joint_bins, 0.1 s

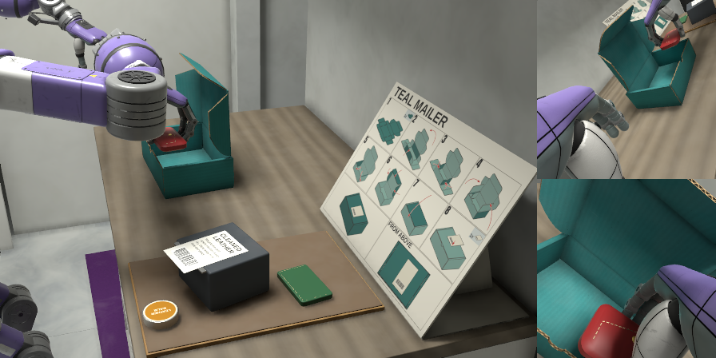R joints 112 47 -85 132 49 -91 86, 461 -106 119, -3 0 -100, 100 -3 -3, 53, tips 13 7 124, 21 75 125, 4 75 125, -12 75 122. L joints 62 98 -38 117 130 -44 -51, 427 299 162, 12 -17 -98, -56 80 -21, 79, tips 15 0 124, 21 -94 125, 4 -94 125, -12 -95 121. Torso joints 377. Base. Camera 30 -1315 633, 44 78 -44, 87 -49 0

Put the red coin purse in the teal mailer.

128 112 128 114 127 126 129 101 128 128 128 128 128 128 128 128 128 128 128 128 128 128 128 128 128 128 128 212 128 128 128 128 128 128 128 128 128 128 128 128 128 128 128 128
